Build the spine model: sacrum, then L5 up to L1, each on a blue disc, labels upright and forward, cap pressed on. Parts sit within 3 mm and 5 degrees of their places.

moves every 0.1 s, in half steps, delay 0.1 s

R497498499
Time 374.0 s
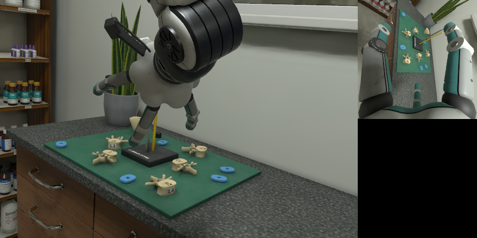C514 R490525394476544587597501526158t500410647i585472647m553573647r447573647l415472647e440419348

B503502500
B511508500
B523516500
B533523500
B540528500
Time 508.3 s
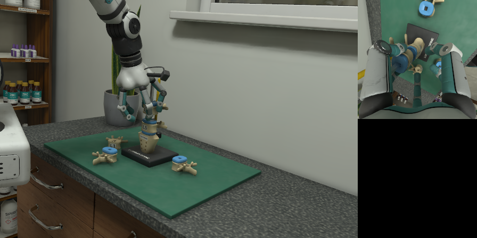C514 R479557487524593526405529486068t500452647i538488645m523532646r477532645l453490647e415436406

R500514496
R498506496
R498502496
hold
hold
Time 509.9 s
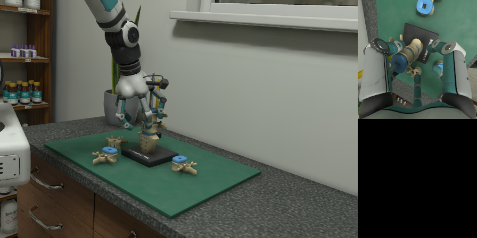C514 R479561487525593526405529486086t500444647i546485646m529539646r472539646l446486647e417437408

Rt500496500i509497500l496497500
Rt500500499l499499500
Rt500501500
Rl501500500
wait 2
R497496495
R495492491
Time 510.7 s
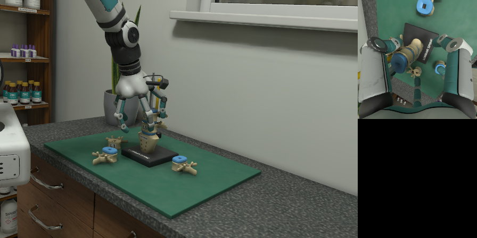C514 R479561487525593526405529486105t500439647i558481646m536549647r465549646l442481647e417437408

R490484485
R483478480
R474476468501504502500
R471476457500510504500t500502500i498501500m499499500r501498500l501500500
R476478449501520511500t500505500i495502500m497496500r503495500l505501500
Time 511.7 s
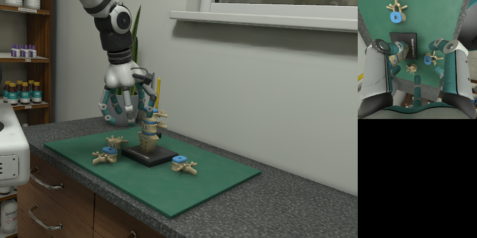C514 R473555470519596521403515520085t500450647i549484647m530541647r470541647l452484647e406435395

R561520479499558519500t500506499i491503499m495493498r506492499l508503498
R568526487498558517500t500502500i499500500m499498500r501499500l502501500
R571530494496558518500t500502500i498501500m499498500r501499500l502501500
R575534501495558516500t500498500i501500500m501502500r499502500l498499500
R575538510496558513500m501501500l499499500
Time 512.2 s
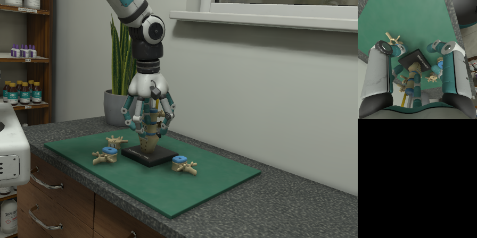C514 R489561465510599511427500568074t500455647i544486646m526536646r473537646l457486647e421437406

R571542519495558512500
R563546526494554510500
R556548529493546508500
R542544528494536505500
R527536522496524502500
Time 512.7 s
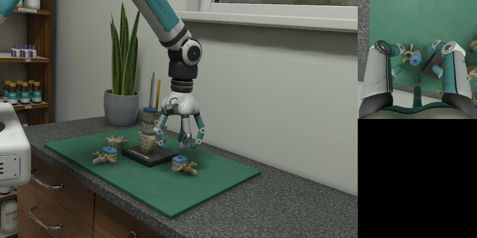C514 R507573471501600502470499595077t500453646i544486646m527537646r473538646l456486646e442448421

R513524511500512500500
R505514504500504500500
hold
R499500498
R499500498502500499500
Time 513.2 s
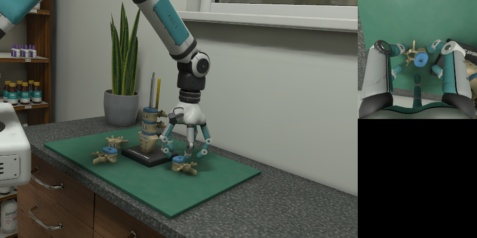C514 R511580475500600500481500598077t500453646i544486646m527537646r473538646l456486646e448453426

hold
hold
R500506496
R501514497500502500500
R501524497
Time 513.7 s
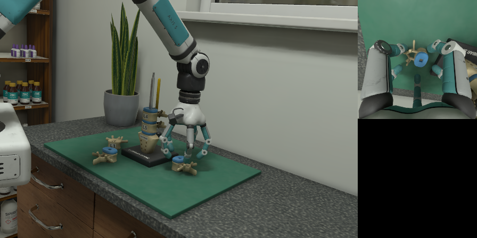C514 R511581475500600500482500598077t500453646i544486646m527537646r473538646l456486646e449454427

R499528498
R499524498
R499514498
R498504496
R498500496
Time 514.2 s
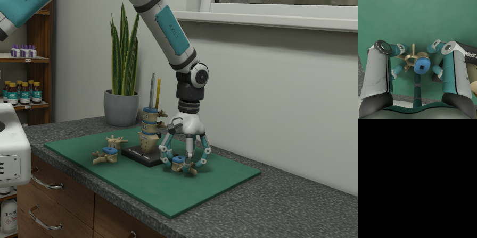C514 R512587475500600500482500598077t500453646i544486646m527537646r473538646l456486646e451456429

hold
Rt500501500i499500500m499499500r501499500l501501500
Rt500505500i496501500m497496500r503496500l505502500
Rt500508500i492502500m495493500r505493500l508503500
Rt500510500i490503500m494492500r506492500l510503500
Rt500511500i489504500m493491500r506491500l511503500
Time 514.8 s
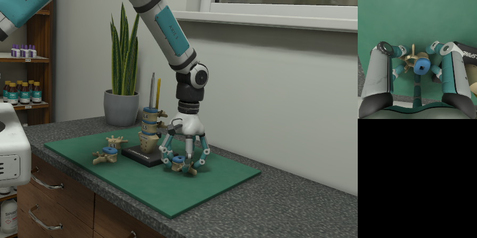C514 R512587475500600500482500598065t500460647i539487646m524532646r476533646l462488646e451456429

Rt500511500i489504500m493491500r506491500l511504500
Rt500501500i489504500m500501500r507491500l499500500
Rt500502498i499500499m497496498r500500499l504501498
Rt500506497i497501497m494492496r502497497l509502496
Rt500508497i496502497m493491496r503496497l511503496
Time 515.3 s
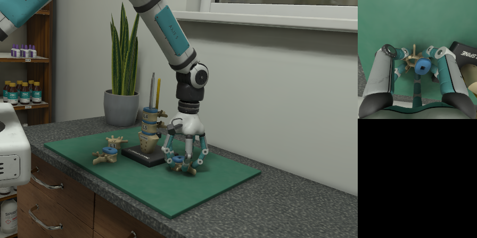C514 R512587475500600500482500598053t500465647i530490647m521529647r481526647l467489647e451456429

Rl509503497
Rm494492497
Rt500506499
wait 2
R501494497
R501486497
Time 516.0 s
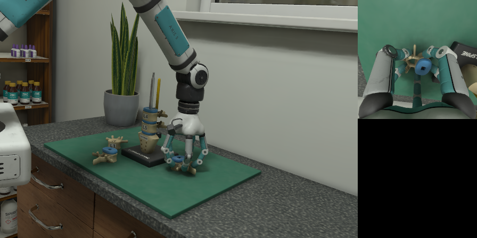C514 R512587475500600500482500598051t500467647i529491646m521529647r481525646l468490646e451456429

R499472498
R496456497500498500500
R496434497500490500500
R496414500500482500500t500505498m494491497r504497499
R493400504500472500500
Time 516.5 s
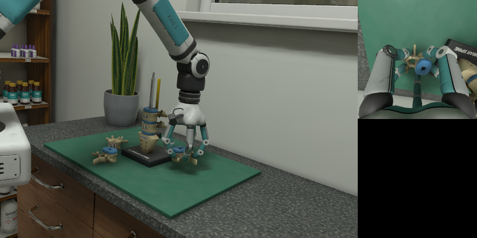C514 R511578475500600500479500598051t500467647i529491646m521529647r481525646l468490646e447452426

R489394506500464500500
R487390509500458500500
R483390511499454498500
R478392514499450498500
R473394518500448500500
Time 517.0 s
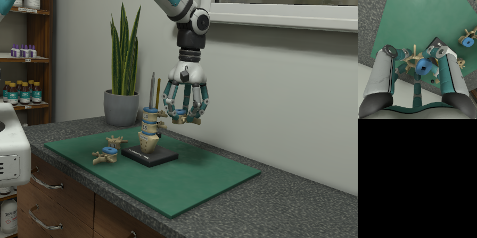C514 R508550478501600500447501585051t500467647i529491646m521529647r482526646l468490646e436444419

R468398521498444501500
R466404525500442500500
R463412528500440500500
R460424528500438500500
R458440528502436499500
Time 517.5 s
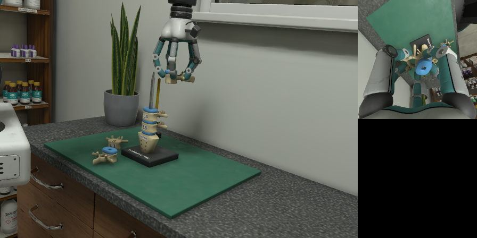C514 R500523485502600500411502546051t500467647i529491646m521529647r482526646l468490646e427440415

R458454528502438499500
R460474528500442500500
R466494525500446500500
R472508519502458499500
R480514513502472499500
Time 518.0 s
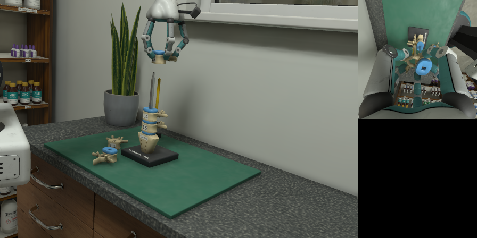C514 R489513493502600501400502491051t500467647i529491646m521529647r482526646l468490646e423439414

R488514506500484500500
R494512501i496503499m493491496r504496498l507502498
R498508496
hold
hold
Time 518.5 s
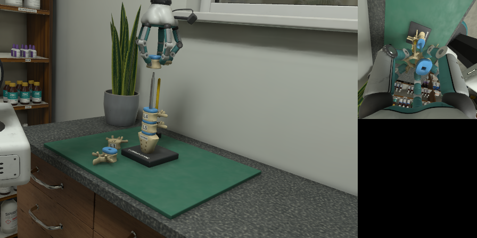C514 R486517495502600502403502477051t500467647i530491646m521529647r482526646l468490646e422439415

hold
R502502499499500503500
R503506501497500504500
R503508501496500505500
R502506499495500503500
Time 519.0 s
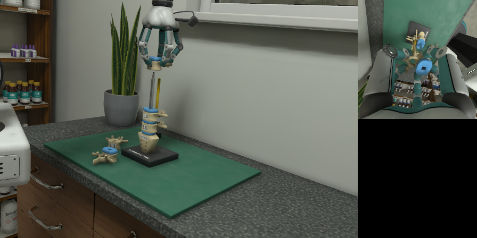C514 R487518496500600500403500477051t500467647i530491646m521529647r482526646l468490646e423440416

R501504497496500502500
hold
hold
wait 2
R500500496
R500504496
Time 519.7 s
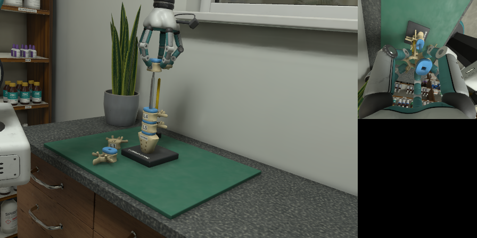C514 R487520496499600498403499477051t500467647i530491646m521529647r482526646l468490646e425441418

R500508496
R498510496498500501500i496502498l506503498
R498516496
R499520498
R500524496
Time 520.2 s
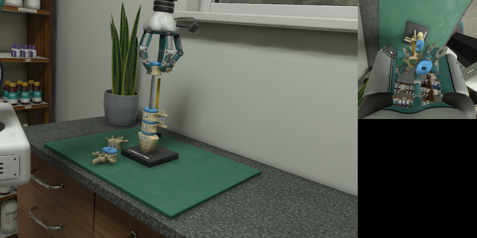C514 R487523496499600497403498477051t500467647i530491646m521529647r482526646l468490646e425441419

R500528496
R498534496
R499538498
R499546498
R500552496
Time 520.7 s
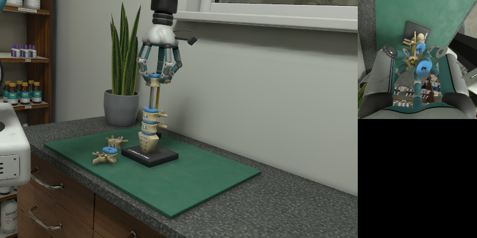C514 R487532496498600497403498477051t500467647i530491646m521529647r482526646l468490646e427442420

R500552496
R498548496
R498536496m492491496l506501499
R498526496
R501514497
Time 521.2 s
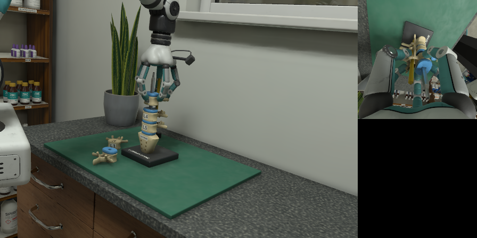C514 R487545496498600497403498477051t500467647i530491646m521529647r482526646l468490647e429443423

R501506497
hold
R498498496
hold
hold
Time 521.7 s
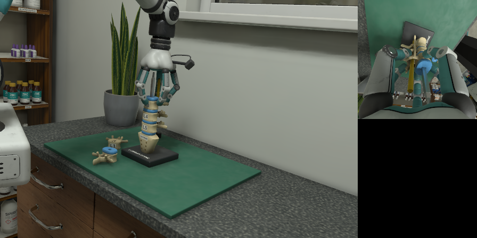C514 R487548496498600497403498477051t500467647i529491646m521529647r482526646l468490647e430444424

R499498498t500503499i498501499m496495498r502498499l503501499
Rt500501500i499500500m500499500r501500500l501500500
Rt500499500i501500500m500501500r500501500l499500500
Rm500501500r500501500
Rt500499500i501500500m500501500r499501500l499500500
Rt500499500i501500500l499499500
Rt500495500i505498500m503504500r497504500l495498500
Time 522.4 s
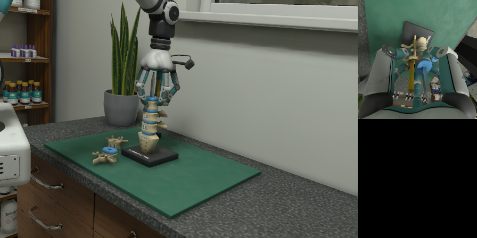C514 R487548496498600497403498477055t500465647i531491646m522531647r480527646l466489647e430444424

Rt500492499i509497500m504506499r495507500l492497499
Rt500492499i509496500m504505499r494507500
Rt500495500m502502500r496505500
Ri504498500m501500500r498503500
hold
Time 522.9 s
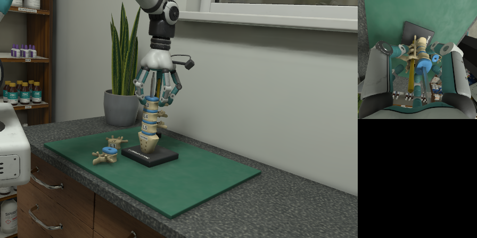C514 R487548496498600497403498477072t500456646i540487646m526536647r475535646l459486646e430444424

Ri501500501
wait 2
R500494496
R500486496
R498472496
R498458496
R499440498
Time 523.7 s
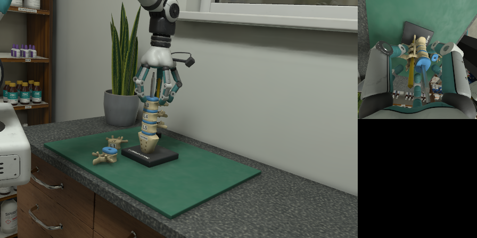C514 R487545496498600497403498477073t500456647i542486647m526536647r474536646l458486646e429443423

R499428498
R492420493500502500500
R485420488500506500500t500499500i501500500m500501500r499501500l498500500
R472428481502512499500
R458444475502518499500l499500500
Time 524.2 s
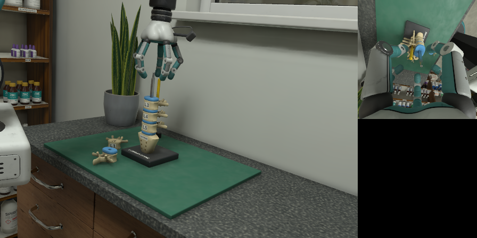C514 R485526495499600497402498479073t500456647i542486647m526536647r474536646l458486646e424440418

R442472467500524500500
R438502463500530500500
R440536463502530499500
R445564468502526499500
R455582474500520500500
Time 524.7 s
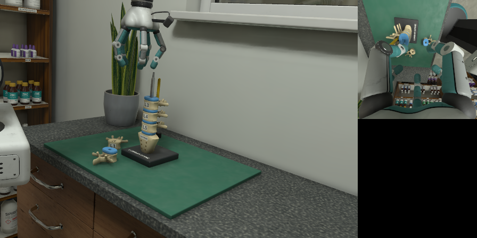C514 R471522487500600499400500502074t500455647i543486647m526537647r473536646l457486646e414436406

R464592478500516500500
R472598481500514500500
R476600483500514500500
R478600484503512501500
R479600486503510501500
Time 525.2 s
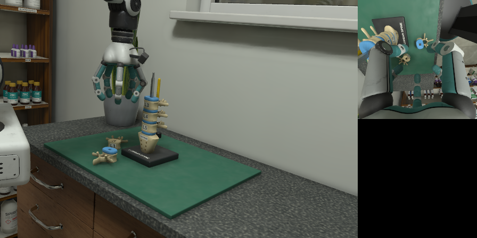C514 R461548481500600499402500518074t500455647i543486647m526537647r473536646l457486646e414436407

R482598487502508499500
R486594490
R489580492500502500500
R492562493500502500500
R495540494
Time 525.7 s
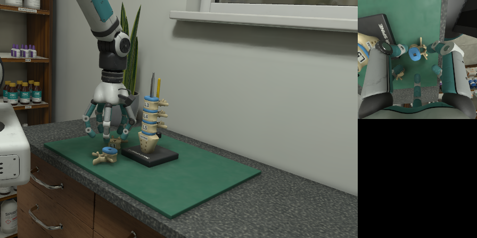C514 R457574479500600499403500524074t500455647i543486647m526537647r473536646l457486646e420439417

R498522496
hold
hold
hold
R500506496
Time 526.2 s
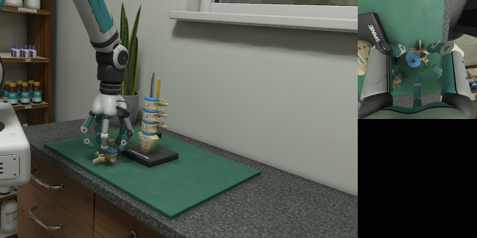C514 R456580479500600500403500525074t500455647i543486647m526537647r473536646l457486646e422441421

R501516497
R501526497
R502530499
R501524497
R499514498502500499500
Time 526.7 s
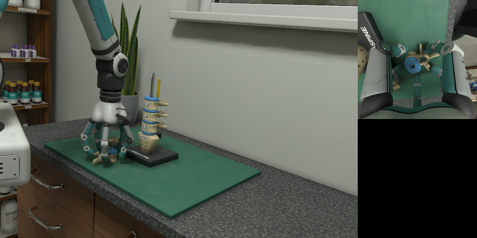C514 R457587479500600500403500525074t500455647i543486647m526537647r473536646l457486646e424443425

hold
R498500496
hold
Rt500504500i496501500m498497500r502497500l503501500
Rt500507500i493502500m496494500r504495500l506502500
Rt500510500i490503500m494492500r506492500l509503500
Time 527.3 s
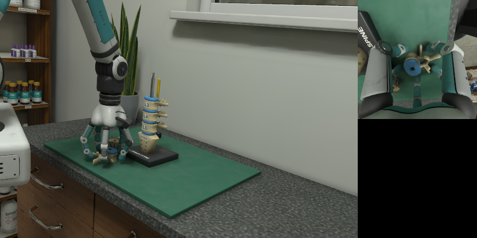C514 R456588479500600500403500525073t500456647i542487647m526536647r474536646l457486646e425443426

Rt500510500i489503500m494491500r507491500l510503500
Rt500511500i489504500m493490500r507491500l511503500
Rt500511500i495502500m493490500r507491500l511503500
Rt500501499i496501498m498497498r501499499l503501499
Rt500502498i491503496m496493496r502497498l508502497
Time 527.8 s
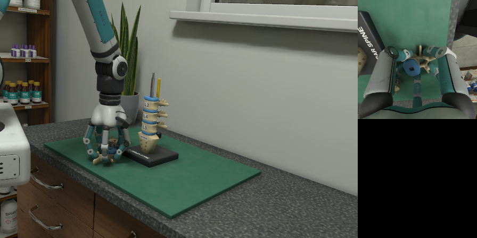C514 R456588479500600500403500525046t500470647i532490648m519527648r482525647l466489648e425443426

Rt500503497i489503495m495492495r503495496l509503495
Ri491503497m495493497l510503496
Rm496494497r502496498
Rl509503497
Ri492503497
